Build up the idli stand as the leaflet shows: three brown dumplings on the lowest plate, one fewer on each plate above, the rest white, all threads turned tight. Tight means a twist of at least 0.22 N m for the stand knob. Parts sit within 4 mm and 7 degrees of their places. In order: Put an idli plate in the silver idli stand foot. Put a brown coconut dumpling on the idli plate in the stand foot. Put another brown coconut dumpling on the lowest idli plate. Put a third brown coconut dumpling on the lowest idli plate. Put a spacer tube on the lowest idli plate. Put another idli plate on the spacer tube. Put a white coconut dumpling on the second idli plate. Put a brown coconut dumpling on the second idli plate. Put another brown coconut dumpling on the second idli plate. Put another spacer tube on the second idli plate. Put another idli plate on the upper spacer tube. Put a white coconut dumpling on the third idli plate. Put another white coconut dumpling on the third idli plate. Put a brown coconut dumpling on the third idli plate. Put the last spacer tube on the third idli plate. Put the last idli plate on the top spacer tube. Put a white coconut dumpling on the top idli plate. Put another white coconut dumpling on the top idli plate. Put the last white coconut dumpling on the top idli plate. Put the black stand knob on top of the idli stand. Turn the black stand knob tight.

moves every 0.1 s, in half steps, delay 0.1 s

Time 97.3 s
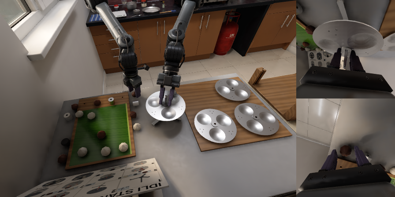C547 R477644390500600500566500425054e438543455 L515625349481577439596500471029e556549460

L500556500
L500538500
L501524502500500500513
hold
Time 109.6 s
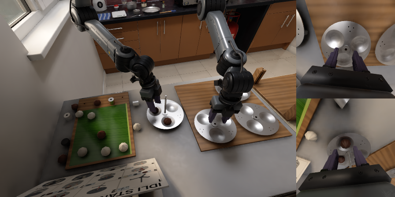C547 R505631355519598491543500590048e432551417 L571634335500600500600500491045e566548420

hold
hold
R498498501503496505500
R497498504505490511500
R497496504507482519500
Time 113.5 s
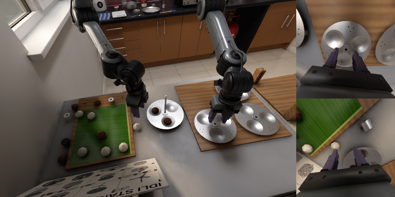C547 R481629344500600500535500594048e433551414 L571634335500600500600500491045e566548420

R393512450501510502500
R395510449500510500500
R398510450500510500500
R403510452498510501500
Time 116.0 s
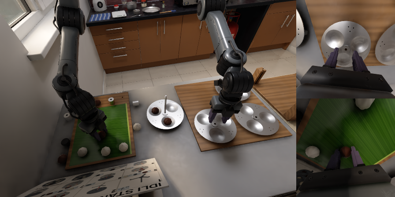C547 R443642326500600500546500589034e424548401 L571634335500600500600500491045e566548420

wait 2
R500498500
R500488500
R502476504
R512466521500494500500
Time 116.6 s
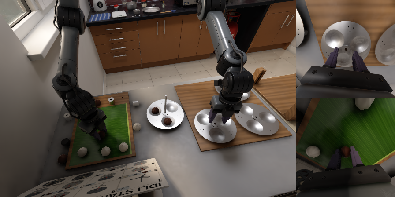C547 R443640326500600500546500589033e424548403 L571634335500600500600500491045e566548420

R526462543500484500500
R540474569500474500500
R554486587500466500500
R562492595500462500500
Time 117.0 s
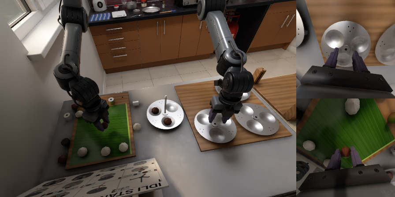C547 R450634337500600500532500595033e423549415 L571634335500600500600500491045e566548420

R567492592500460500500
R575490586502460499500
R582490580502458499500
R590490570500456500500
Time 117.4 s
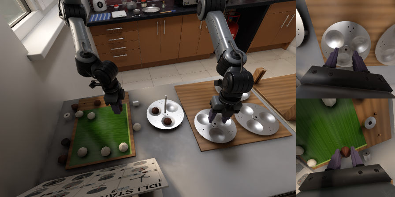C547 R466631357500600500502500600033e418548423 L571634335500600500600500491045e566548420

R595490558500456500500
R605488538502456499500
R611490517502456499500
R612490497500458500500
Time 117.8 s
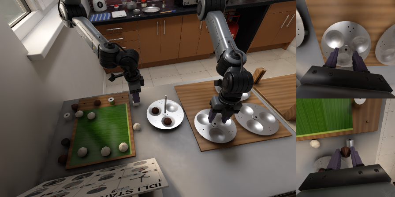C547 R488629368500600500468500595033e424549417 L571634335500600500600500491045e566548420

R610490480500462500500
R610490471502464499500
R609492472502464499500
R592508475500468500500
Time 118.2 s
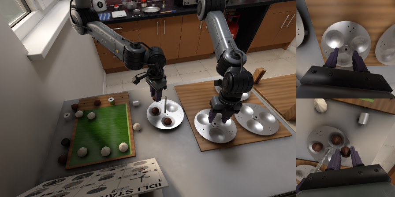C547 R512627364500600500442500581033e443550403 L571634335500600500600500491045e566548420

R570524479499476498500
R539530488499488498500
R513526496500496500500
R502516499
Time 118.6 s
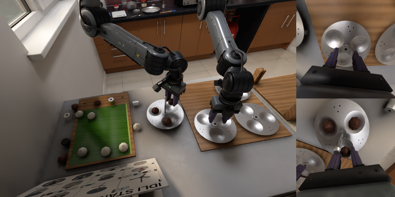C547 R525632360500600500430500571033e452547393 L571634335500600500600500491045e566548420

hold
hold
R499500503
hold
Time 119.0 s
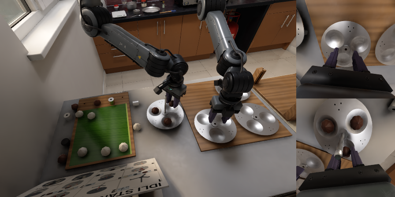C547 R525633360500600500430500571033e452547393 L571634335500600500600500491045e566548420

hold
hold
R499506498
R499512498
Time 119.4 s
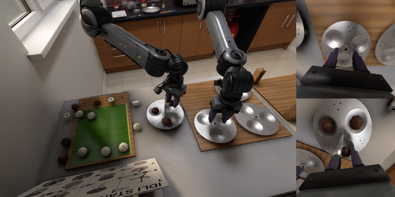C547 R525634360500600500430500571033e452547393 L571634335500600500600500491045e566548420

R499518498
R499524498
R500522500
R502514499500502500515
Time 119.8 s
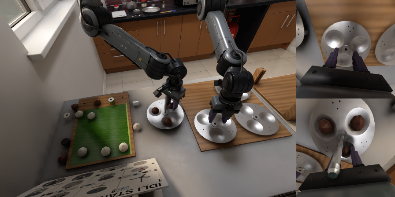C547 R525639360500600500430500571033e453546391 L571634335500600500600500491045e566548420

hold
R500502500
hold
hold
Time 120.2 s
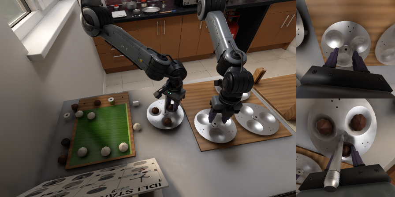C547 R525639360500600500431500572048e453546391 L571634335500600500600500491045e566548420

hold
R498498501
R500486500
R499472503
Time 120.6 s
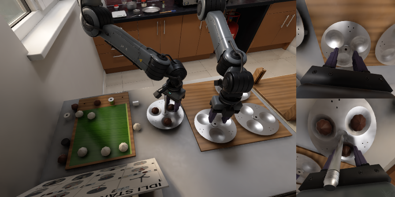C547 R525638360500600500431500572048e453547391 L571634335500600500600500491045e566548420

R495452512501504497500
R485440523503514496500
R462456550505532493500
R442482577508548489500
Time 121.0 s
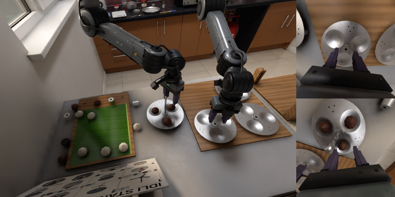C547 R522627366504600502440501580048e445550402 L571634334500600500600500491045e566548420

R428496591510558484500
R424498586509562482500
R420500577506564481500e385474601
R418500569504568480500e377458591
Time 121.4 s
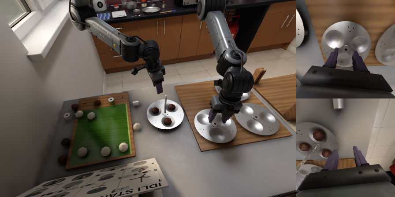C547 R505626384518598503482500598048e423549426 L571634335500600500600500491045e566548420

R414500556501568479500e381444580
R409498538497566479500e394436574
R403496516495566480500
R399496498493564481500
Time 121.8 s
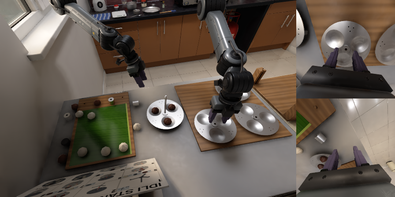C547 R485626393531594489533499594048e399535443 L571634335500600500600500491045e566548420

R396498475489562483500
R394498456489562486500
R392498443487560486500
R396500442486556489500
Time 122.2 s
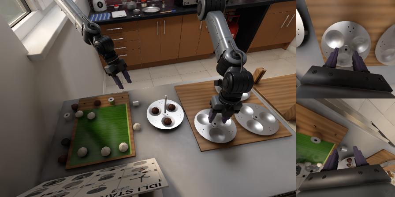C547 R461625384532589466573500569048e390523453 L571634335500600500600500491045e566548420

R409514451487548491500
R430530461490538494500
R460534477494524496500
R485528492
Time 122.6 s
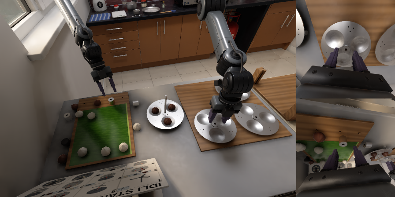C547 R446630375525584452589499545048e392523456 L571634335500600500600500491045e566548420

R497518499
hold
hold
hold
hold
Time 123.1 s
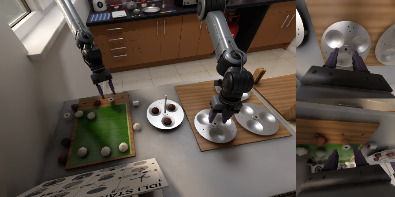C547 R445632375525584451590500545048e393524456 L571634335500600500600500491045e566548420

R502506499
R504514498
R505526497
R506534499
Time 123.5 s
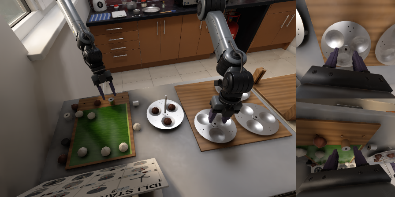C547 R446635375525584451590500545048e395526455 L571634335500600500600500491045e566548420

R504530500
R500520500
hold
R500502500
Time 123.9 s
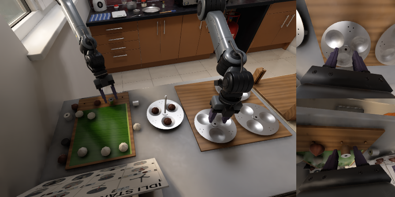C547 R446640375525584451590500545048e397529453 L571634335500600500600500491045e566548420

R500500500500500500469
R500500500
hold
hold
hold
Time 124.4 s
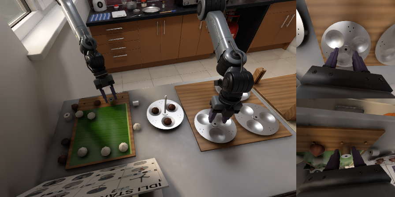C547 R447640375525584451590500545029e397529454 L571634335500600500600500491045e566548420

hold
R500498500
R500488500
R502474499
R510452497
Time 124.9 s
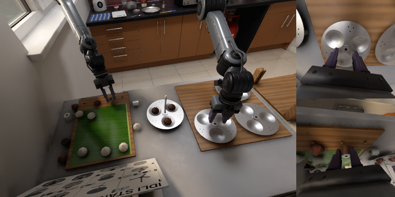C547 R447638375525584451589500545028e396527454 L571634335500600500600500491045e566548420

R526434490500496500500
R555436480500490500500
R582446471500486500500
R598458468500484500500
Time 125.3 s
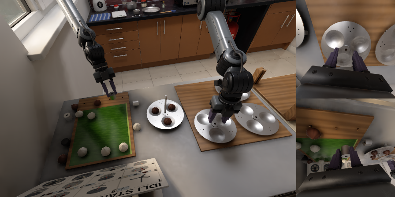C547 R455625372527584453587500549028e395527454 L570634335500600500600500491045e566548420

R601464466500482500500
R601464466500482500500
R601464466500482500500
R601466466500482500500
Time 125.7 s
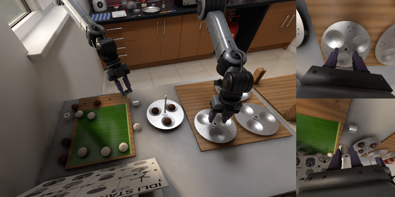C547 R478617365533584457580500560028e404536447 L571634335500600500600500491045e566548420

R601464466499482498500
R600464467499484498500
R598466468500484500500
R590470470500484500500
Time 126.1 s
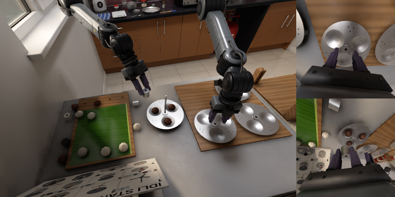C547 R500609357538584461571500570028e416545438 L571634335500600500600500491045e566548420

R576472474500486500500
R554480483500490500500
R533488490500494500500
R513494496
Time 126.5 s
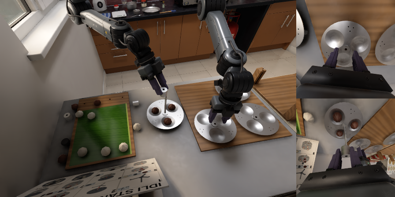C547 R515604352541584465565500576028e425548431 L571634335500600500600500491045e566548420

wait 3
R500500500
hold
hold
R500504500
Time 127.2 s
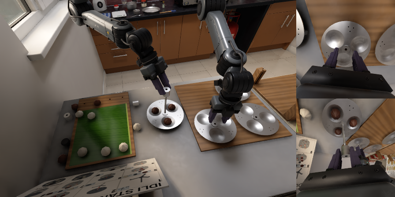C547 R516604352542584465564500577028e425549430 L571634335500600500600500491045e566548420

R500510500
R500514500
R500514500
R504510503
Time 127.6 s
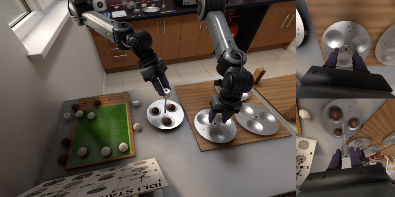C547 R516606352542584465564500577028e425549430 L571634335500600500600500491045e566548420

R505508506
R499506498
R491506491
R496506497
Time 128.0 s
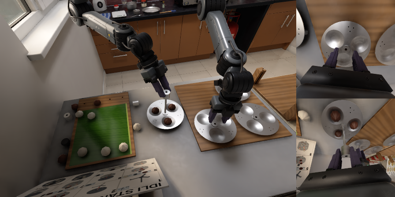C547 R516608352542584465564500577028e425549430 L571634335500600500600500491045e566548420

R505506506
R504506505
R500506500
R498504496
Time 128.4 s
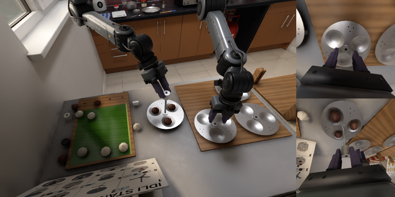C547 R516609352542584465564500577028e425549430 L571634335500600500600500491045e566548420

hold
hold
R500508500 L500506500
R500520500 L500514500
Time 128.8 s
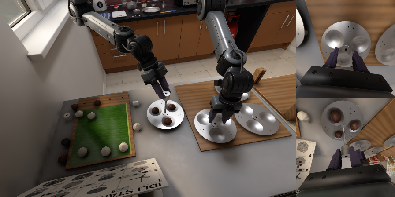C547 R516610352542584465564500577028e426549430 L571634335500600500600500491045e566548420

R500538500 L500524500
R499554498 L502530499
R500566500 L503526501
R500572500 L500516500500500500471
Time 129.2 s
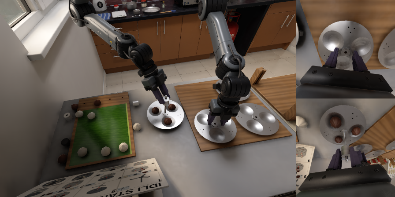C547 R516622352542584465564500577028e427549428 L571640335500600500600500491045e567547417

R500566500
R500554500 L500502500
R500536500
R500520500502500499510
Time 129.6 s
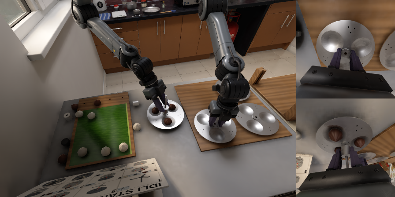C547 R516634352542584465564500577028e431550425 L571641335500600500600500491029e567547417

R498510501
hold
hold
hold
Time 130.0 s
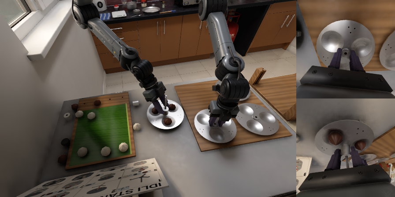C547 R516635352542584465564500577038e431550425 L571641335500600500600500491029e567547417

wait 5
L500500500
R500500500 L500492500
R500498500 L500480500
R495490504 L499458498
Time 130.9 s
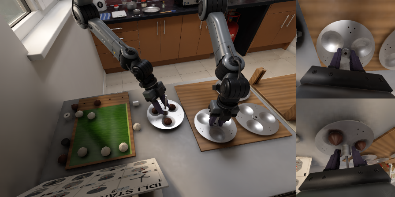C547 R516635352542584465564500577038e431550425 L571639335500600500600500491029e567548418

R486478511 L497438499500502500500
R469458519 L492422502500504500500
R455446517502502504500 L485412505500506500500
R440458491507506510500 L473408509500510500500
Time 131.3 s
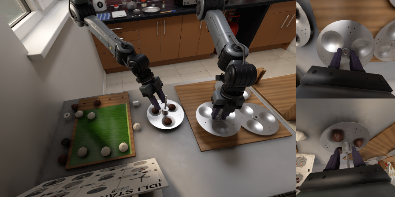C547 R509626355541585466564500576038e423548430 L569622336500600500599500489029e566549424

R434480456514508515500 L461410510502514499500
R429502428518508518500 L446418513502522499500
R428518413519510522516 L431432518500528500500
R429524410522512523500 L418452524501532502500
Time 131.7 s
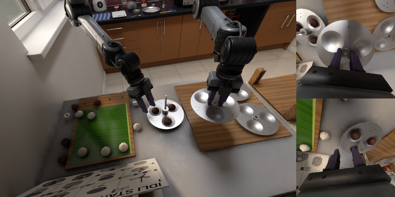C547 R494626342527593474569500572038e425549423 L558604339500600499596499473029e563550429

R431522409522512523500 L411468528501534502500
R431520409521510521500 L405484529500536500500
R433520413523510520500 L403500529500538500500
R437518422522510518500 L407510528501538502500
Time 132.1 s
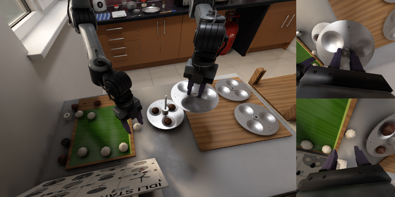C547 R479631322510599489575500566054e436550403 L537600345500600499585499448029e559551433

R446514431519510515500 L409516527501536502500
R460510450512506512500 L421516525500532500500
R477506471506504508500 L438514519500524500500
R490504489504502505500 L458510514501516502500
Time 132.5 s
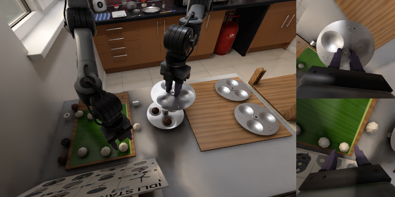C547 R470633310501600499579500562054e440546387 L520604350500600500570499429029e557551432

L473506509501510502500
R501498497 L488504503500506500500
hold
hold
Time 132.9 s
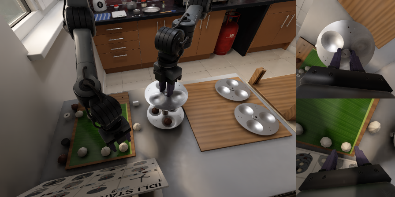C547 R470633310500600500579500562054e440545386 L516605352500600500567500425029e557550432

hold
hold
L500510500500498500500
L501520502
L501522502
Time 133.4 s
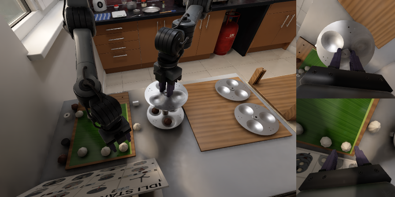C547 R470633310500600500579500562054e440545386 L516606352500600500567500426029e557550432

L502518499
L504512494
L505508493
R500500500 L498504501
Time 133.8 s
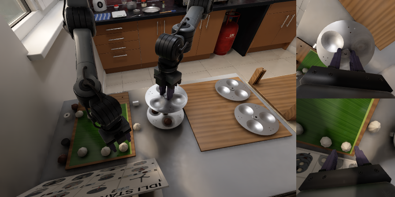C547 R470633310500600500579500562054e440545386 L517610351500600500567500426029e557550431

L492504511
L497506504
L505508496
L505510496
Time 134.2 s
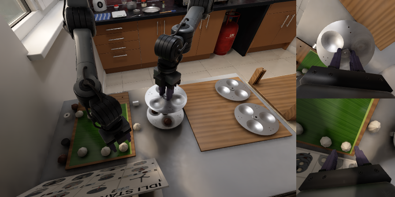C547 R470633310500600500579500562054e440545386 L516611352500600500567500426029e558550431

L500506500
R500500500 L498502501
L498500501
hold
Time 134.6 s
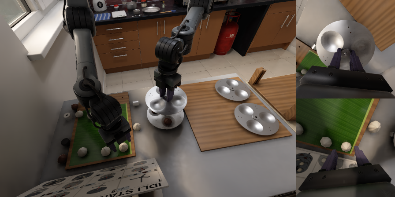C547 R470633310500600500579500562054e440545386 L516612352500600500567500426029e558550431

hold
L500508500
L500520500
R501508502 L500540500
R501518502 L500556500
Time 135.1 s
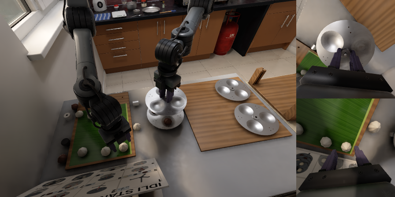C547 R470634310500600500579500562054e440545386 L516616352500600500567500426029e559550430

R501530502 L500560500
R501536502 L500554500
R501532502 L500538500
R500522500498500501477 L500522500500500500513
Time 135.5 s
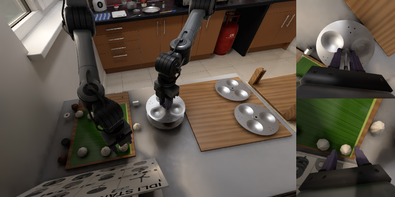C547 R470640311500600501579500562054e441544383 L516628352500600500567500426029e560550427

R500510500
L498502501
hold
L500500500
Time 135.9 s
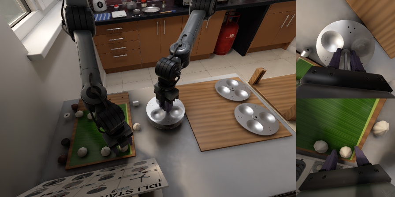C547 R470642311500600500579500562047e441544383 L516630352500600500567500426042e559550427

hold
L503498501
L508492507
R500498500 L517484516
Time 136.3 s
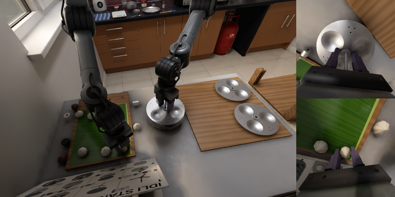C547 R470642311500600500579500562033e441544383 L517630352500600500567500426042e560550428

R501486502 L536470529500498500500
R504472505 L558460536500492500500
R526460516 L581470529500472500500
R550454529 L602486513500452500500
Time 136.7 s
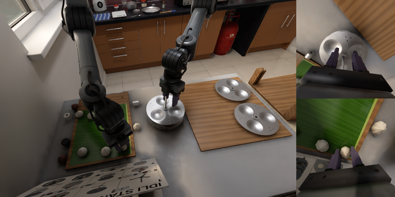C547 R471638311500600500579501562033e440546387 L526623358500600500571500430042e565551440

R577458545 L608500494500440500500
R592466557 L606512484500434500503
R600470563 L603516479500432500500
R600470563 L605516478502432499500
